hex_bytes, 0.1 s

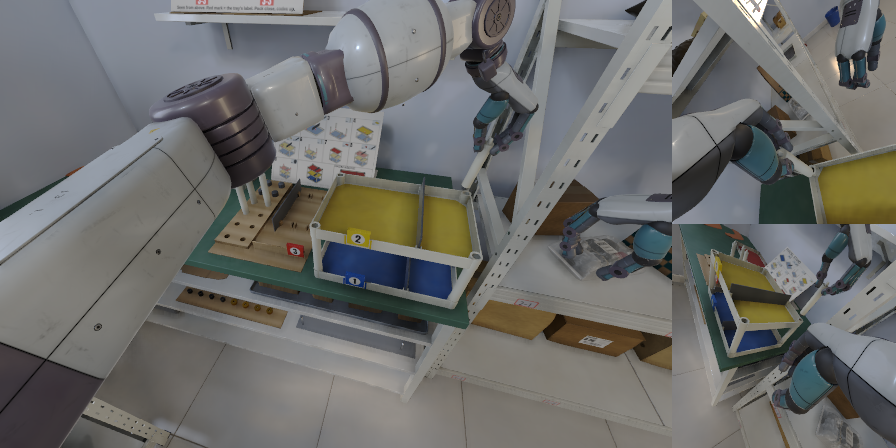R 461 364 307, 0 100 0, -42 0 91, 34, tips 22 30 154, 29 85 155, 6 85 154. L 342 259 555, -1 99 17, -100 -1 -1, 10, tips 22 -41 153, 34 -72 154, 9 -72 155. Base. Head -1 42. Camera 593, 0 67 74, 100 0 0

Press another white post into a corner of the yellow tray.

800800800800800800B628008008008008008008008008008047EA7FA800800800FFF800800800800800800800800800800800800800800
